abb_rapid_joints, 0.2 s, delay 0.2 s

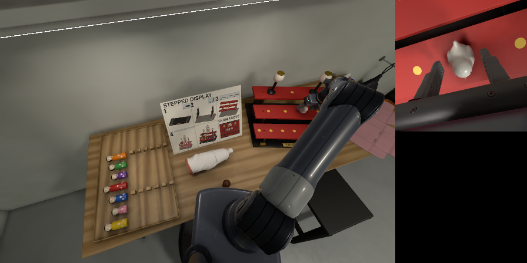R joints 36 70 41 17 55 131, 653 -363 163, 34 4 -94, 9 -100 -1, 59. Torso joints 573. Base. Head 6 57. Camera 12 159 825, 54 6 -84, 10 -99 0
MoveAbsJ [35.8,69.9,40.9,16.6,55.3,131.4], vmax, fine, tool0;
g_MoveTo 59.1;
Set_torso [572.7];
Set_base [0.0,0.0,0.0];
Set_head [6.0,57.0];

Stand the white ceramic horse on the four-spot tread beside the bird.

MoveAbsJ [37.1,58.9,55.4,17.7,52.3,128.7], vmax, fine, tool0;
